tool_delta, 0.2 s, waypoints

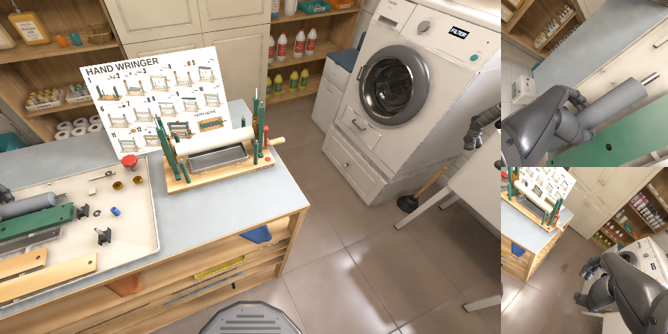R 400 275 259, 0 100 0, -34 1 94, 33, tips 15 23 125, 23 71 126, 6 71 126, -10 40 66, -22 39 59. L -695 564 309, 10 96 -26, 36 -28 -89, 42, tips 15 -18 125, 24 -75 126, 6 -75 126, -10 -40 66, -21 -39 59. Base. Head 0 50. Camera 1439, 0 77 64, 100 0 0

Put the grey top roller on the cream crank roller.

R500500500500500500499t500500500i500500500r500500500l500500500 L500500500500500500484t501493499i500502500m500503500r500500500l500500499 B500500500
